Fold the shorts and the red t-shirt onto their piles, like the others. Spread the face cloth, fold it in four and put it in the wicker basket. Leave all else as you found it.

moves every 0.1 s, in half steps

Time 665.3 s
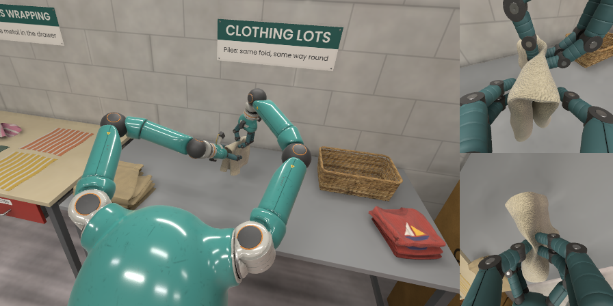C531 R518642507479596519569528434003t500487646i512506646m488507646e558613432 L510653501561546564573500431057t500537645i512463647m488463647e402607467

Lt500495500i500505500m500505500
Lt500495500i500505500m500505500
Lt500495501i500505500m500505500
Lt500495501i500505500m500505500
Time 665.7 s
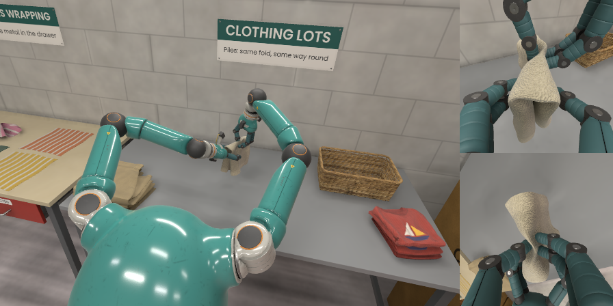C531 R518642507479596519569528434003t500487646i512506646m488507646e558613432 L510653501561546564573500431046t500532645i512469647m488469647e402607467

Lt500495500i500506500m500506500
Lt500494500i500506500m500506500
Lt500494500i500506500m500506500
Lt500494500i500506500m500506500
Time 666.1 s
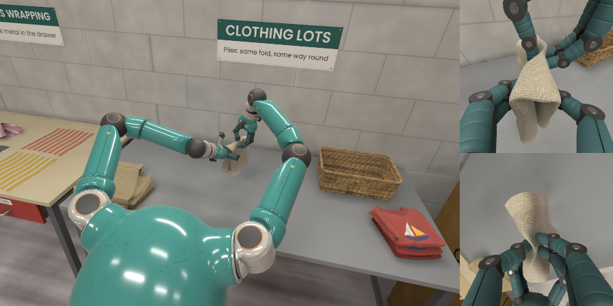C531 R518642507479596519569528434003t500487646i512506646m488507646e558613432 L510653501561546564573500431033t500525646i512475647m488475647e402607467

Lt500494500i500506500m500506500
Lt500494500i500506500m500506500
Lt500494500i500506500m500506500
Lt500494500i500506500m500506500
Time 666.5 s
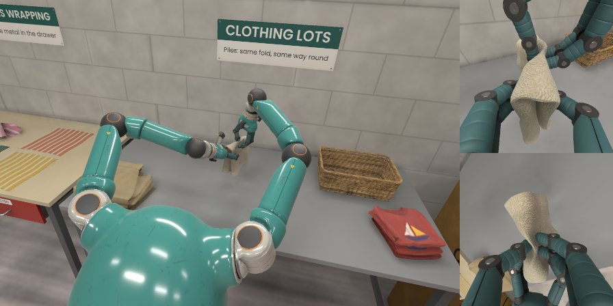C531 R518642507479596519570528434003t500487646i512506646m488507646e558613432 L510653501561546564573500431020t500518646i512481647m488482647e402607467

Lt500494500i500506500m500506500
Lt500494500i500506500m500506500
Lt500494499i500507499m500506499
Lt500493499i500507499m500507499
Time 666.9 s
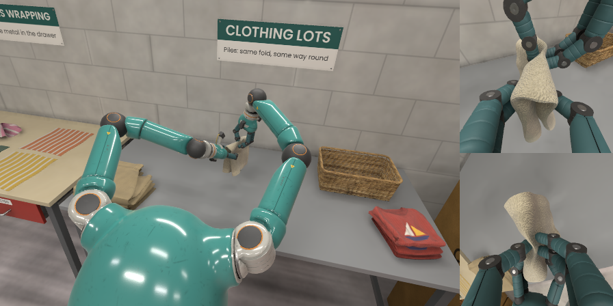C531 R518642507479596519570528434003t500487646i512506646m488507646e558613432 L510653501561546564573500431010t500514646i512485648m488486647e402607467

Lt500493499i500508499m500507499
Lt500498499i500508499m500507499
Lt500496499i500504499m500503499
Lt500486494i500512495m500511495
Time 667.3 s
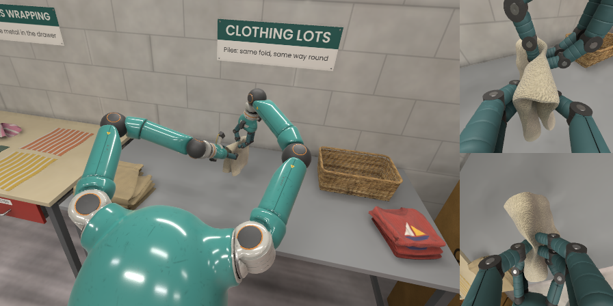C531 R518642507479596519570528434003t500487646i512506646m488507646e558613432 L510653501561546564573500431009t500514647i512487649m488488648e402607467

Lt500475488i500519491m500518492
Lt500469482i500524487m500524488
Lt500471483i500524488
hold
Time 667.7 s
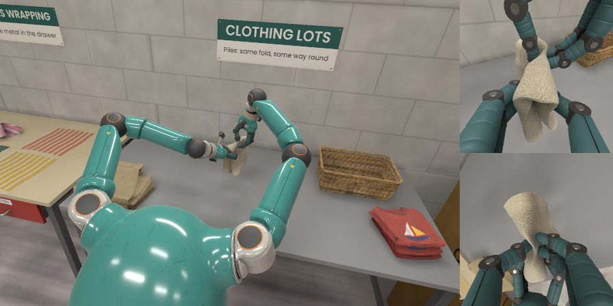C531 R518642507479596519570528434003t500487646i512506646m488507646e558613432 L510653501561546564573500431005t500511646i512488647m488489647e402607467

hold
hold
hold
hold
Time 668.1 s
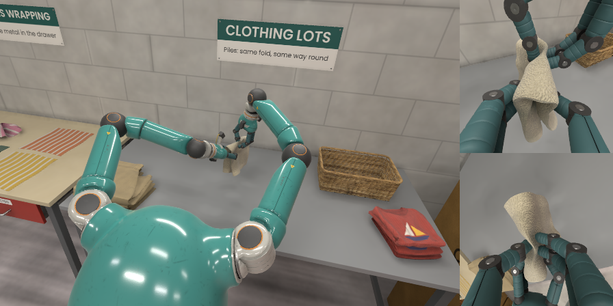C531 R518642507479596519570528434003t500487646i512506646m488507646e558612432 L510653501561546564573500431005t500511646i512488647m488489647e402607467

hold
hold
hold
hold
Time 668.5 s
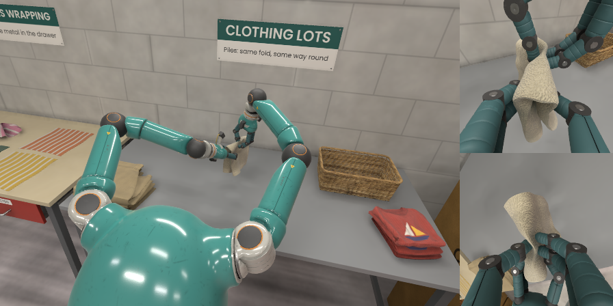C531 R518642507479596519570528434003t500487646i512506646m488507646e558612432 L510653501561546564573500431005t500511646i512488647m488489647e402607467

hold
hold
hold
hold
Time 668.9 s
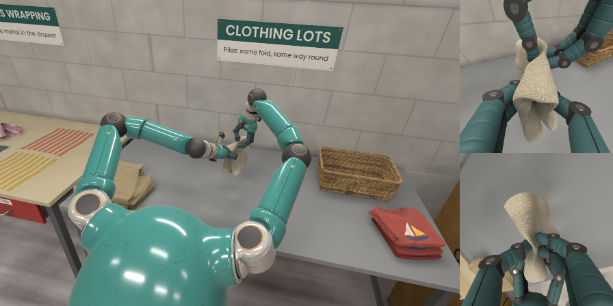C531 R518642507479596519570528434003t500487646i512506646m488507646e558612432 L510653501561546564573500431005t500511646i512488647m488489647e402607467

hold
hold
hold
hold
